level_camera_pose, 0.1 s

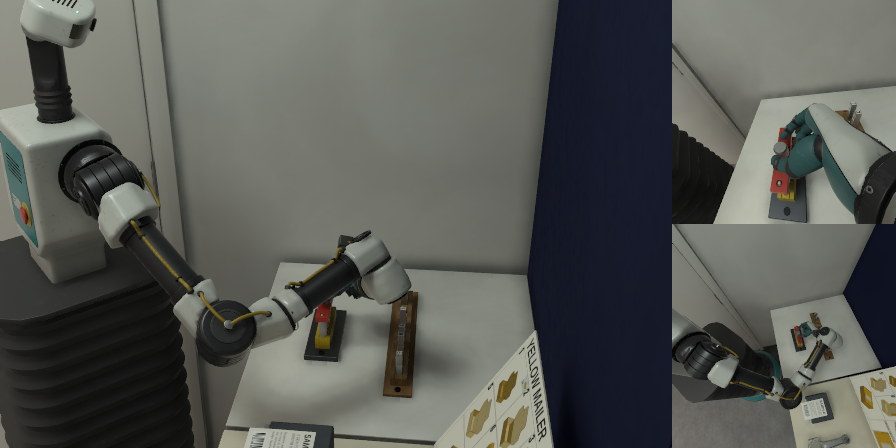R -28 967 1471, -70 67 24, 32 -1 95, 18, tips 15 23 124, 15 68 125, 7 45 63, -10 42 56, -22 41 52. Base. Camera 1081, -1 48 88, 100 1 0
R493742618430567524532499595018t500500500i500500500m500500500r500500500l500500500 B500500500

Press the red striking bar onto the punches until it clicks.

R494736617430567524532499595033t501490500i500512500m500498507r500498506l500499504
